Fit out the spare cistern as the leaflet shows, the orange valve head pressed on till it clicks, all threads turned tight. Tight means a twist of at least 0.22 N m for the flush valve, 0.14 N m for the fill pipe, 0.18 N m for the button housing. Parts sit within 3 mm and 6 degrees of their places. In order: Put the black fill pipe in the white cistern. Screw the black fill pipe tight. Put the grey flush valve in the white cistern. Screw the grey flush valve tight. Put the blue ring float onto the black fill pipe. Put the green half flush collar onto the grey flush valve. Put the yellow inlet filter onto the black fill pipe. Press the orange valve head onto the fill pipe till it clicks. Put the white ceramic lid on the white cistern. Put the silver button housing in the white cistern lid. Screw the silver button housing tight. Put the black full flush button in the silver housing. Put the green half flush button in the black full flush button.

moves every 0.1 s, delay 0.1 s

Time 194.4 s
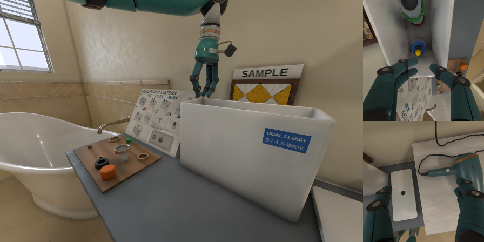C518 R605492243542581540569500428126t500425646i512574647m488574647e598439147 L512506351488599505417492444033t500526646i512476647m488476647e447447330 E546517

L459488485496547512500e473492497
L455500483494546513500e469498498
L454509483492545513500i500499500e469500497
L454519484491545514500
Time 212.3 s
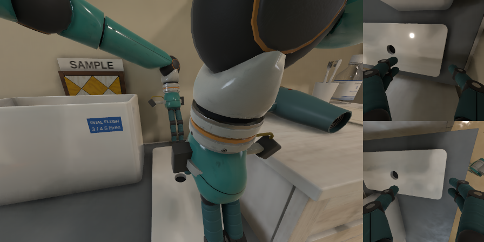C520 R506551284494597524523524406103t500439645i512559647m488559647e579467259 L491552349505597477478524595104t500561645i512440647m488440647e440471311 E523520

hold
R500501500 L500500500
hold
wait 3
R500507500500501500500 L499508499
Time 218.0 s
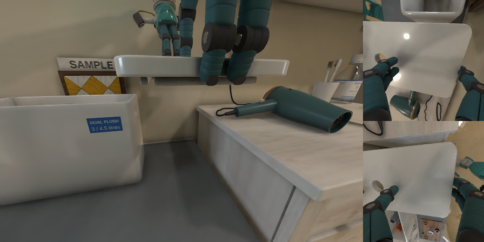C520 R504495288496598519523520405106t500439645i512562646m488562646e577436252 L489497343505598479476522595118t500576641i512440647m488440647e430441304 E523520

hold
B499501505
B498505515
Ri500456498 L507495484 B497509528
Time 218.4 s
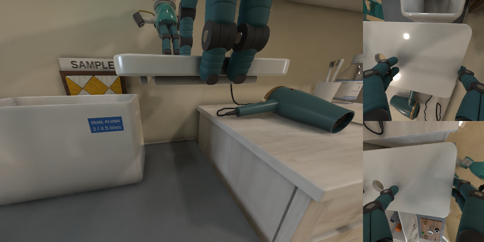C520 R504495288496598520523520405106t500439645i512562646m488562646e576436252 L489497343505598479476521595118t500576641i512440647m488440647e430441305 E523520

Rm500455498 B496513540
B494517551
B492519560
B491521567
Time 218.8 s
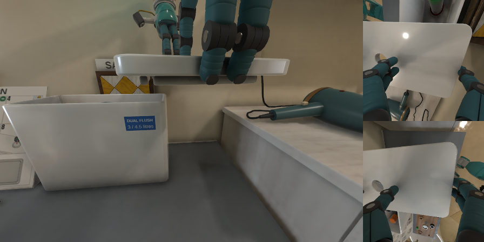C520 R504495288496598519523520405106t500439645i512562646m488562646e577436252 L489497343505598479476522595119t500576641i512440647m488440647e430441304 E523520

B491522572
B491523574
L508495484 B491523573
B491522570
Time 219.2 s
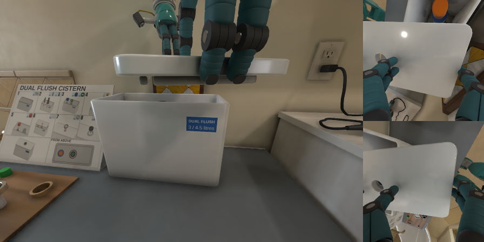C520 R504495288497598519523520405106t500439645i512562646m488562646e577436252 L489497343505598479476522595119t500576641i512440647m488440647e430441304 E523520

Rm500454498 B492520564
R499491513i500455498 B493518557
B495515547
B496511536
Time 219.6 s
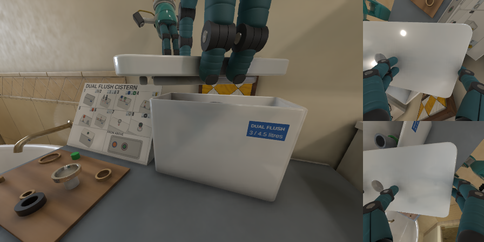C520 R504495288497598519523520405106t500439645i512562646m488562646e577436252 L489496343506598479476522595119t500576641i512440647m488440647e431441305 E523520

B497508524
B499504511
hold
hold
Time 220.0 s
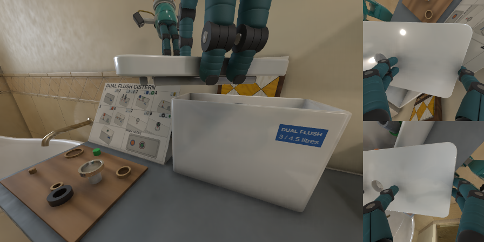C520 R504495288497598519523520405106t500439645i512562646m488562646e577436252 L489496343506598479476522595119t500576641i512440647m488440647e431441305 E523520

hold
hold
hold
hold
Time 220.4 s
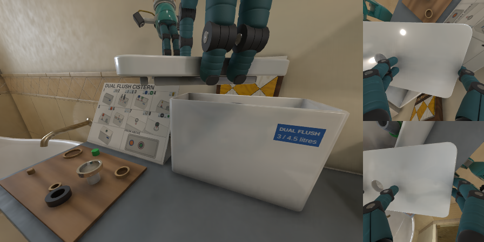C520 R504495288497598519523520405106t500439645i512562646m488562646e577436252 L489496343505598479476522595119t500576641i512440647m488440647e431441305 E523520

hold
hold
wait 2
R508491523504495502500 L507495490498496499500
R518492533504489502500 L506496497498490499500
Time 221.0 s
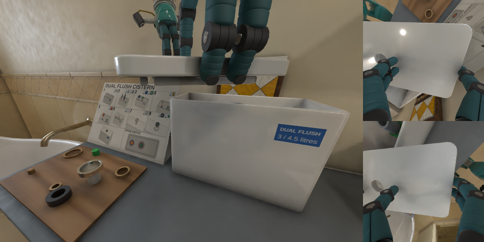C520 R504495289496598519524520405106t500439645i512562646m488562646e578437252 L489496343506598479475522594119t500576641i512440647m488440647e431441305 E523520

R522493539504486502500 L507497500498487499500
R521493539504484502500i500455498 L509496500498486498500
R520493539504484502500 L509496498498486498500
R518494538504484502500 L510496497498486498500
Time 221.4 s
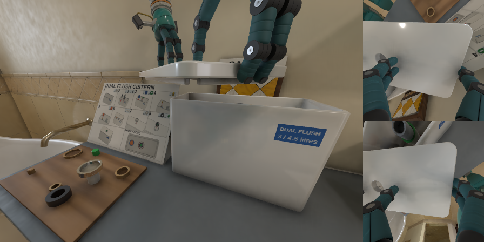C520 R515496300491598517545519413106t500439645i512562646m488562646e585443251 L487497349510598481453522586119t500576641i512440647m488440647e430443305 E523520

R516494538504484503500 L511497496498486498500
R515494538504484503500 L513497496498487498500
R513495537504484503500 L514497496499487498500e502495498
R510495536504484503500 L515497495499486497500e501494498
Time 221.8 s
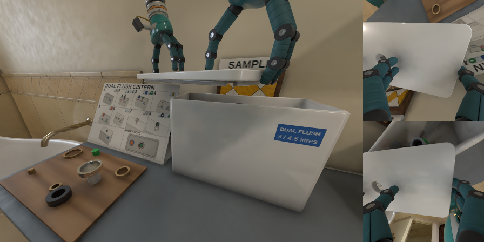C520 R526498313487598514564520426105t500439645i512561647m488561647e587449252 L486499354514598483434522572118t500576641i512440647m488440647e430444305 E523520

R508495535504483503500 L516497494499486497500
R506496535503483503500m500456497 L517499494499486497500
R504498535503483503500i500458497m500457497 L518499494499486498500
R501497534503483503500i500459497 L519498494500486498500
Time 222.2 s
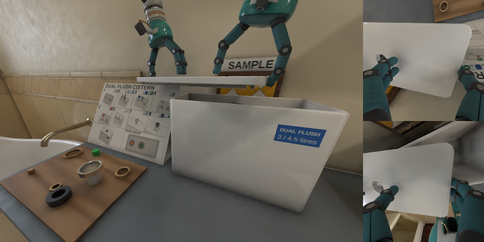C520 R535500326483598511580520443103t500439645i512559647m488559647e581454256 L486502357518598487418522553118t500575641i512440647m488440647e428444305 E523520

R498497531503484502500i500460497 L520498493500488497500
R494497525503486502500i500461497m500459497 L520497493500490497500
R489496516503490503500m500460497 L519496492500494497500
R484494508i500463498 L519494491
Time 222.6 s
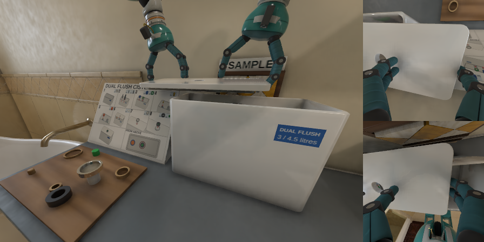C520 R542502337481598508589520460102t500439645i512557647m488558647e570456261 L487504358520598492409521536117t500574642i512440647m488440647e427444305 E523520

Rm500461497
Ri500464498m500462497
L518492492499502497500
R480492502i500465498m500463497
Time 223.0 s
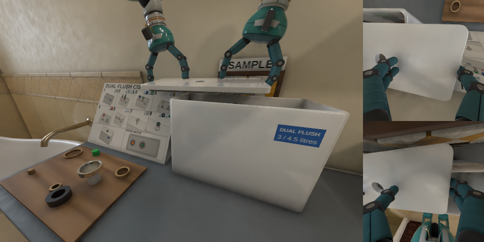C520 R542503338481598508590521462102t500439645i512557647m488558647e570456261 L487504358520598492409521535117t500574642i512440647m488440647e427444305 E523520

Ri500466498 L518493491
hold
Ri500467499m500464498
hold
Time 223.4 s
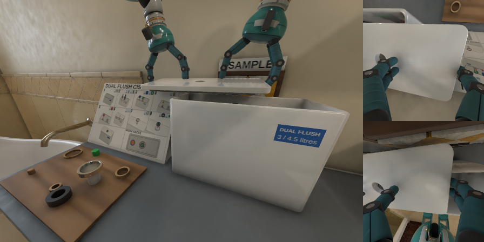C520 R542502339481598508590521462102t500439645i512558647m488559647e569456261 L487504358520598492409521534117t500574642i512440647m488440647e427444305 E523520

R482492500i500467499m500464498 L519492490
R488492494500498504500i500468499m500465498 L526493485499502497500
R496493487499498504500 L534493479498503498500e516493500
R504493481499498504500i500469499m500466498 L542493473497503498500e520492500
R508493479498499505500 L545492470497503498500
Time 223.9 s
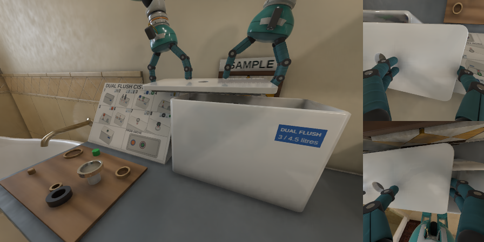C520 R547502334480598506590520461102t500439645i512558647m488559647e579457258 L491504354519598490409521534117t500574642i512440647m488440647e430443305 E523520

R509492478498499505500m500466498 L545492468496504498500
R507493478498499504500i500468500 L544492468496504498500
R507494479498499504500 L543493469496503498500
R506494481499498504500 L542494471497503499500e526495497
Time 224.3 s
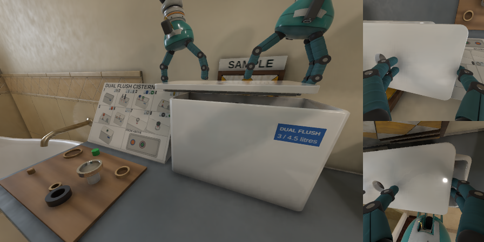C520 R558503324478598501589520459105t500439645i512560646m488561646e592457251 L503505345517597485409522536116t500574642i512440647m488440647e437443306 E523520

R501497487500498504500 L535497475498503498500
R494500493500499504500 L527500481498502498500
R486503499 L520503487
R483502503 L517502490
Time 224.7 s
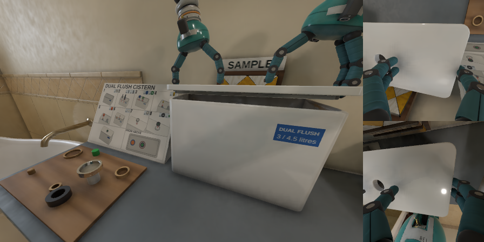C520 R565506318476597499588521458105t500439645i512561646m488561646e598460247 L511508339516597482409521536116t500573642i512440647m488440647e441444306 E523520

R482501504m500463499 L516500490
R483500503 L516499491
R483498503i500465500 L517497491
Rm500463499
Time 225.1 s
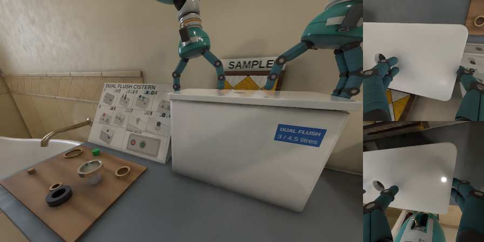C520 R565509318477597499589521458105t500439645i512561646m488561646e599461247 L511511339515597482409521536116t500574642i512440647m488440647e441445306 E523520

Rm500462499
hold
hold
R485494503 L515497492
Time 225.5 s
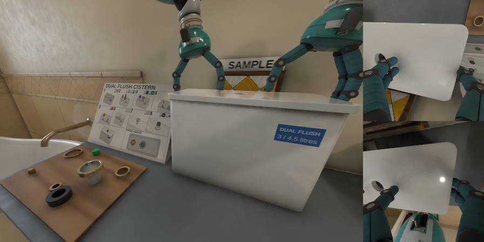C520 R565510318477597499589521459105t500439645i512560646m488561646e599461247 L511511339514597482409520536116t500574642i512440647m488440647e442445306 E523520

R488495502 L512498493
R497496497 L503499497
R507496493 L493499502
R513494491i500473499 L487498505e485499500
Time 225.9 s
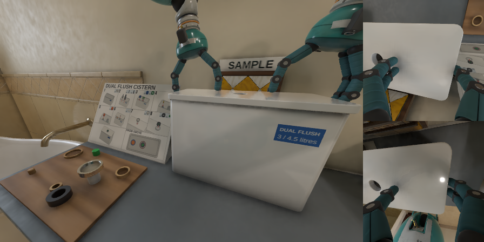C520 R568510316476597499589522459090t500439645i512546648m488546648e601462244 L507511341515597482409521536101t500558645i512440647m488440647e438445306 E523520

R515492490i500482499m500479498 L486496505e486498499
R510493493i500493499m500490499 L493494503t500478498
Ri500506501m500502500 L500494500500501498500t500488499
Ri500524500m500516501 Lt500496500
